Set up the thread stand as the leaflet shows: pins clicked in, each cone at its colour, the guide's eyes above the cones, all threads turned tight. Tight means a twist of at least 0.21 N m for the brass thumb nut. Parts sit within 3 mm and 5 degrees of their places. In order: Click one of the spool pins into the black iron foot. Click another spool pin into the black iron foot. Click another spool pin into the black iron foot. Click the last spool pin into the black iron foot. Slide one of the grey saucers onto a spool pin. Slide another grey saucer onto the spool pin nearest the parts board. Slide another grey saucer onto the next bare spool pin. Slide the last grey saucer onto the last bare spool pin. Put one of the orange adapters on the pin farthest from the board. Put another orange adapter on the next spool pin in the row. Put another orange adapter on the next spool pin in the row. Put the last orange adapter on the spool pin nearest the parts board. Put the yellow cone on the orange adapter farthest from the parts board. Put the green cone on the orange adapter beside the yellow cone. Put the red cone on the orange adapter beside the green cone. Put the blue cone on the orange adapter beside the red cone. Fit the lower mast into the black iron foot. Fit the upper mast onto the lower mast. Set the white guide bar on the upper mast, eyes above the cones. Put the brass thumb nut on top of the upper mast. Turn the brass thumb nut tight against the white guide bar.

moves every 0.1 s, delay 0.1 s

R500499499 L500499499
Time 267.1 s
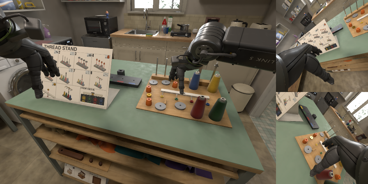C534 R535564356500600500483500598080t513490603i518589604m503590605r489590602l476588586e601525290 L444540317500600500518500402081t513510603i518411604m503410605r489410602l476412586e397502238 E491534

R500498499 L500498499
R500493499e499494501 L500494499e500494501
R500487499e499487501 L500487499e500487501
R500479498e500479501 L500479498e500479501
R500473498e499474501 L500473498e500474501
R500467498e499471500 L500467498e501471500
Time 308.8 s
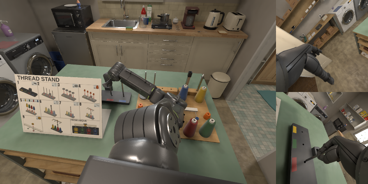C542 R455624403498598520433484573000t512534603i520540605m506548606r492533549l483532545e533598336 L397537205500600500599500484081t513510603i518411604m503410605r489410602l476412586e456498134 E420542

R502500497
hold
hold
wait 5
R501500499
hold
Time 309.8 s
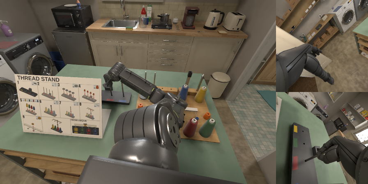C542 R455625402498598519433485573000t512534603i520540605m506548606r492533549l483532545e533598336 L397537205500600500599500484081t513510603i518411604m503410605r489410602l476412586e456498134 E420542

R501502500
R500504500
R500505499
R501505499
R501503499
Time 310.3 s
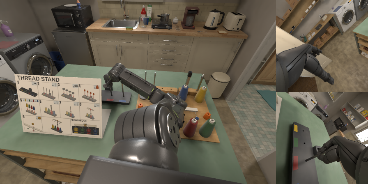C542 R455626402499598519433485573000t512534603i520540605m506548606r492533549l483532545e533599336 L397537205500600500599500484081t513510603i518411604m503410605r489410602l476412586e456498134 E420542

R501502499
hold
hold
hold
R501502499
R501505499
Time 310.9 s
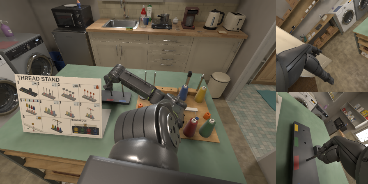C542 R455627403498598519433485573000t512534603i520540604m506548606r492533549l483532545e533599336 L397537205500600500599500484081t513510603i518411604m503410605r489410602l476412586e456498134 E420542

R501510499e501500500
R501513499
R501513499
R501512499
R501511500
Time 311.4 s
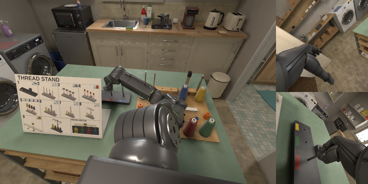C542 R455629403498598519433484573000t512534603i520540604m506548606r492533549l483532545e533599336 L397536205500600500599500484081t513510603i518411604m503410605r489410602l476412586e456498134 E420542

hold
Rm500498499
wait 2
R501506500t501492501i501511501m499503499r500500503l500500503
R501504500t501488501i501516501m499509499
R501501500m499510499
R501497500499499499500i500511500m500507500r500500502
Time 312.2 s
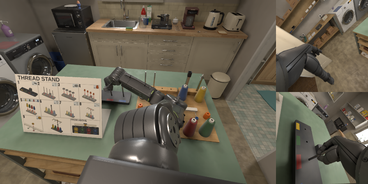C542 R455630403498598519433484573008t513529604i520547605m505552605r492533552l483532548e533600336 L397536205500600500599500484081t513510603i518411604m503410605r489410602l476412586e456498135 E420542

R501491500499496499500i499504500m500501500l500500501
R501485500500492500500r500500502
R502478499500487500500m500498500
R502475499500483500500r499500501l500501501
R502472499500479500500r499501501
